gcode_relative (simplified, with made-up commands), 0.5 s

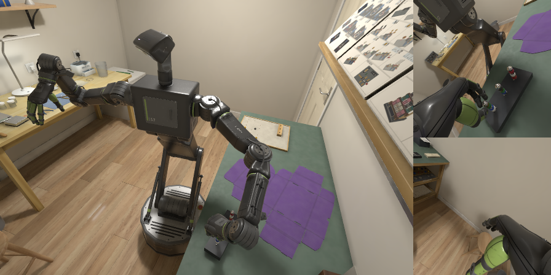R 257 -441 342, 0 0 -100, 100 0 0, 96, tips 15 -12 123, 21 106 124, 4 106 125, -13 107 122, -28 104 102. L 457 365 95, 0 1 -100, 67 74 0, 9, tips 13 -35 123, 25 -65 126, 6 -54 122, -10 -43 56, -22 -41 51. Base. Camera 850 362 835, -79 -15 -60, -23 97 6

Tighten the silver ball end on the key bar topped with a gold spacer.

T1 G91 G1 X0.4 Y-0.4 Z-0.2
T2 G91 G1 X0.1 Y-0.8 Z-0.2 A-0.3 B-0.5 C26.5 S11.0
T2 M100 (index) 0.0 1.7 0.0
T2 M100 (middle) 1.1 -1.9 0.6
